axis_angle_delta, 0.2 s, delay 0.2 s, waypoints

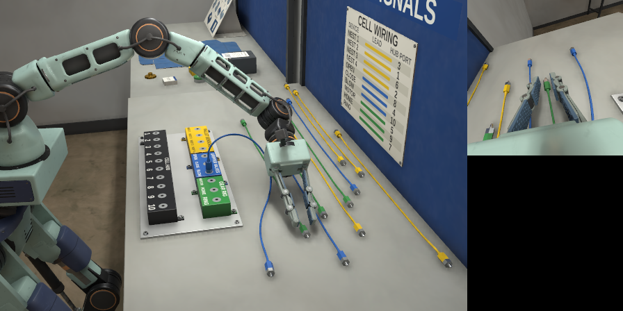R 694 -192 40, 13 -86 -50, -99 -15 1, 27. Base. Camera 525 -1164 687, 2 89 -45, 100 -4 -3

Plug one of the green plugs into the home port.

position: 0.0 0.0 -2.2; rotation: -0.12 -0.18 0.98 0.4
